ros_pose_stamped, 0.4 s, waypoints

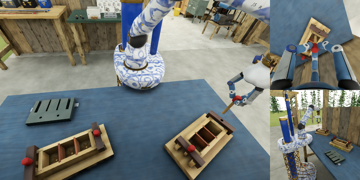R 506 298 246, -2 1 -100, 91 42 -2, 15, tips 0 -16 145, 13 7 144, -14 8 145. Base. Camera 721 -135 570, -68 15 -72, 17 99 4
pose: {position: {x: 0.5063, y: 0.2978, z: 0.2462}, orientation: {x: -0.538, y: -0.843, z: 0.003, w: 0.010}}
gripper: {position: 0.0150}
thumb: {thumb_x: 0.0000, thumb_y: -0.0157, thumb_z: 0.1447}
index: {index_x: 0.0131, index_y: 0.0072, index_z: 0.1444}
middle: {middle_x: -0.0140, middle_y: 0.0077, middle_z: 0.1446}
base: {forward: 0.0000, left: 0.0000, turn_left: 0.000}

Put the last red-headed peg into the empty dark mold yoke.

pose: {position: {x: 0.5125, y: 0.3198, z: 0.2143}, orientation: {x: -0.538, y: -0.843, z: -0.002, w: 0.008}}
gripper: {position: 0.0001}
thumb: {thumb_x: 0.0000, thumb_y: -0.0046, thumb_z: 0.1385}
index: {index_x: -0.0028, index_y: -0.0006, index_z: 0.1355}
middle: {middle_x: 0.0024, middle_y: -0.0010, middle_z: 0.1346}
base: {forward: 0.0001, left: -0.0001, turn_left: 0.000}
